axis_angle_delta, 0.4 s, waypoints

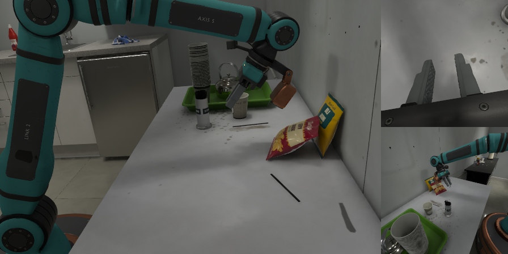R 559 384 146, -56 -18 -81, -30 95 0, 28. Camera 857 -414 431, -44 81 -38, 89 44 -11

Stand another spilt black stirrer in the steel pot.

position: 3.7 -3.3 -0.7; rotation: 0.20 -0.40 0.90 20.1
